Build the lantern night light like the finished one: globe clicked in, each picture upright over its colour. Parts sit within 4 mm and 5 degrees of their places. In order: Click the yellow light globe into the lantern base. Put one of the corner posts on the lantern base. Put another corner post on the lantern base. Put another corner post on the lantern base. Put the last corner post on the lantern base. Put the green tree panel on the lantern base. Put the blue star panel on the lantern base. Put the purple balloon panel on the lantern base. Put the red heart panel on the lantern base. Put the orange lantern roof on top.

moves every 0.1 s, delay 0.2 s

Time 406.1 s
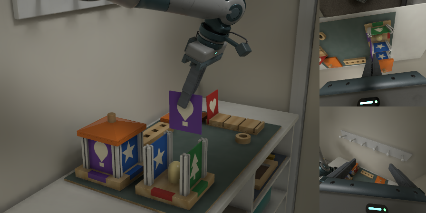C519 R558489561415550518521500598128e649517595 L515588502467593519449500414002e471503441

L502499501
hold
hold
L502499500
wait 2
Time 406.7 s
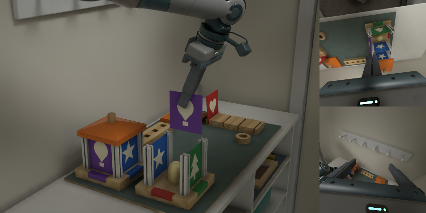C519 R558489562415550518521500598128e649517595 L515588503467593519449500414002e472503441

hold
L501501499
L500504499
L500506499
L500506500
L501506500
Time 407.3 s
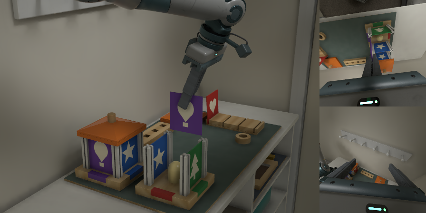C519 R558489562415550518521500598128e649517595 L515590502467593519450500414002e472504441

L501506499
L501506499
L501505499
hold
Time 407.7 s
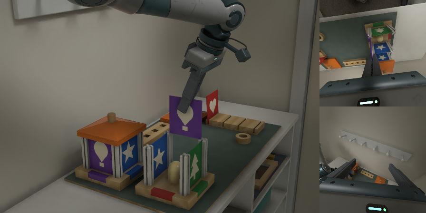C519 R558489562415550518521500598128e649517595 L515592503467593519450500414002e472505441

hold
hold
L501505499
L501512499
L501520499e503511503
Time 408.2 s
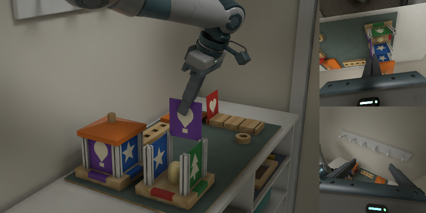C519 R558489562415550518521500598128e649517595 L515593503467593519449500414002e472507441

L501525499e504513504
L501528500e504515503
L501529499e505517502
L501529499e505516502
